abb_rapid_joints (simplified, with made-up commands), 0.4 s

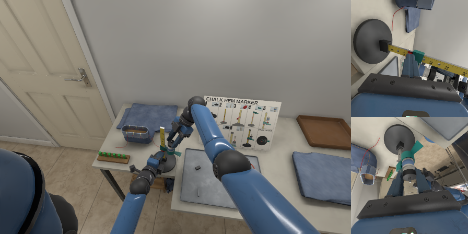R joints -29 57 32 32 -98 -108, 549 181 1006, -40 37 -84, -66 -75 -2, 36. L joints 4 -21 109 15 -20 -108, 511 228 929, 93 -2 -35, 35 -3 93, 0. Torso joints 745. Base. Camera 107 24 1671, 66 21 -72, 30 -95 0
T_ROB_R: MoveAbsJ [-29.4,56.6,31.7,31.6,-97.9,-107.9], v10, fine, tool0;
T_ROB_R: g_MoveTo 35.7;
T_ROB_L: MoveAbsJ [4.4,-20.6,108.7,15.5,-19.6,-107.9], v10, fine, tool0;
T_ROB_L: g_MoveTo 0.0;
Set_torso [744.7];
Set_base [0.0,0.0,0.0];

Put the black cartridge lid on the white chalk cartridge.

T_ROB_R: MoveAbsJ [-29.5,56.7,30.1,31.5,-96.5,-108.6], v20, fine, tool0;
T_ROB_R: g_MoveTo 29.8;
Set_base [-0.2,0.0,0.0];
